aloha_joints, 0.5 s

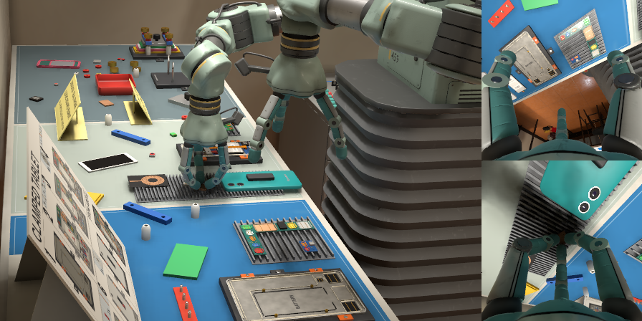R joints 76 14 -86 90 -139 110 128, 497 -18 28, 0 0 -100, -3 100 0, 11, tips 0 -13 144, 12 7 145, -12 6 145. L joints 114 55 -102 120 -110 110 -61, 409 262 221, 0 0 -100, 0 -100 0, 142, tips 0 82 147, 71 -41 147, -71 -41 147. Torso joints 356. Base. Camera 786 1410 696, -23 -89 -39, -97 22 6
[1.991, 0.958, -1.774, 2.100, -1.915, 1.917, -1.071, 1.00, 0.000, 0.082, 0.147, 0.071, -0.041, 0.147, -0.071, -0.041, 0.147, 1.323, 0.253, -1.503, 1.564, -2.432, 1.916, 2.228, 0.08, 0.000, -0.013, 0.144, 0.012, 0.007, 0.145, -0.012, 0.006, 0.145, 0.356, 0.000, 0.000, 0.000]

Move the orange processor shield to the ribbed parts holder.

[1.991, 0.958, -1.774, 2.100, -1.915, 1.917, -1.072, 1.00, 0.000, 0.082, 0.147, 0.071, -0.041, 0.147, -0.071, -0.041, 0.147, 1.322, 0.253, -1.504, 1.563, -2.433, 1.914, 2.227, 0.18, 0.000, -0.021, 0.147, 0.018, 0.011, 0.146, -0.019, 0.011, 0.146, 0.356, 0.000, 0.000, 0.000]
